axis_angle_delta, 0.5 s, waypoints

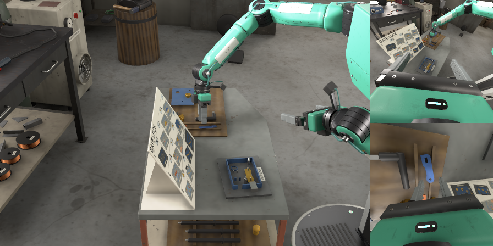R 666 -321 57, 5 31 -95, -10 95 30, 40. L 497 284 449, 25 -89 -37, -97 -26 -4, 110. Base. Camera 996 1310 1152, -13 -82 -56, -99 16 -1

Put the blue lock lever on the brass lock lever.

right position: -0.1 0.4 -3.0; rotation: -0.99 -0.10 -0.03 0.7
left position: 0.0 0.0 0.0
base: 0.0 0.0 0.0
